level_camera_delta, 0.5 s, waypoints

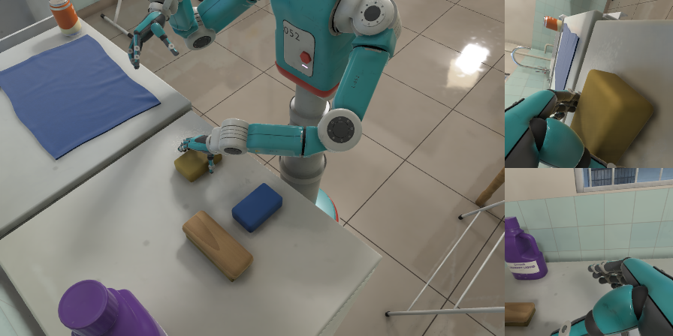R -196 466 607, 35 53 -77, -90 -4 -43, 63, tips 10 -8 81, 14 69 82, 3 70 83, -8 70 80, -19 69 68. L -139 708 541, -30 94 -14, 70 12 -70, 63, tips 10 10 79, 14 -74 80, 2 -74 80, -8 -76 77, -18 -72 65. Camera 729, -2 81 59, 100 2 0

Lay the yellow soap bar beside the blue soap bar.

R500500500500500500500 L500500500500499500478t503451497i499530504m500520502r500513503l500509506
